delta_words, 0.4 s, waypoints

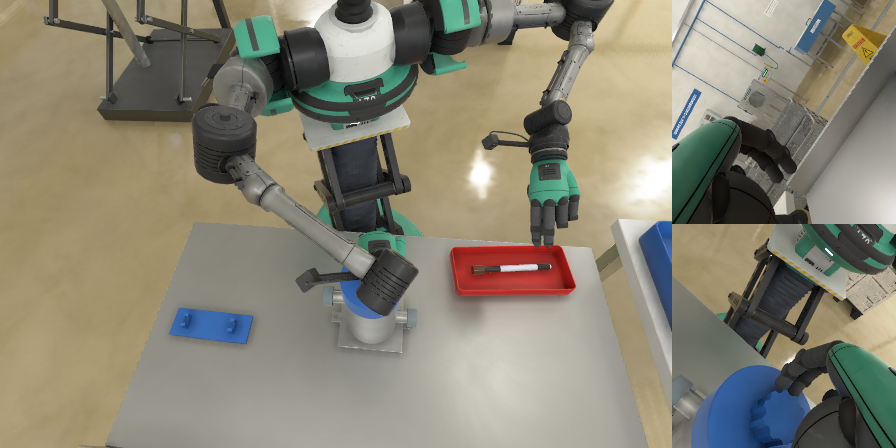R 15 605 286, 1 100 0, -1 0 100, 54, tips 15 12 124, 24 81 125, 6 81 125, -10 41 65, -21 39 59. L 342 619 360, 15 82 -56, 37 48 80, 32, tips 15 -23 125, 24 -70 125, 6 -70 125, -10 -40 66, -22 -39 59. Base. Camera 870, -7 83 55, 100 8 0

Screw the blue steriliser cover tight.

R right 0 tipnear 1 ccw 52 tipleft 1 open 1t500500500i500500500m500500500r500500500l500500500 L left 1 open 1t500500500m500500500r500500499l500500500 B500500500
